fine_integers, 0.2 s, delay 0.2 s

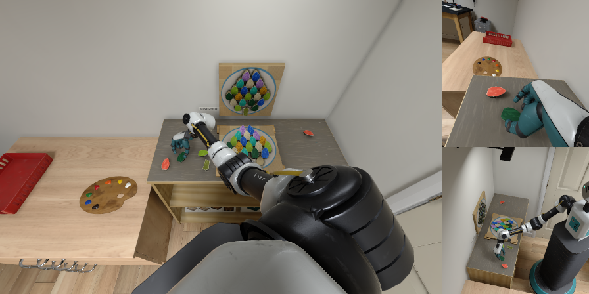R 567 -226 44, -16 34 -93, 91 41 0, 26, tips 15 18 124, 15 75 125, 7 44 74, -9 40 66, -21 39 60. Base. Head -40 52. Camera 51 -52 746, 47 -40 -79, -64 -77 0
56746,-22564,4402,-15151,-23531,-2927,2615,1514,1829,12407,1539,7526,12542,658,4362,7432,-949,4016,6615,-2111,3896,5956,0,0,0,-6994,9067

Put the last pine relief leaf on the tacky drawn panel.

56739,-22499,4209,-15281,-23535,-2939,2632,1526,1889,12408,1540,7528,12513,659,4363,7442,-950,4018,6615,-2139,3947,5893,-6,-6,-2,-6983,9058
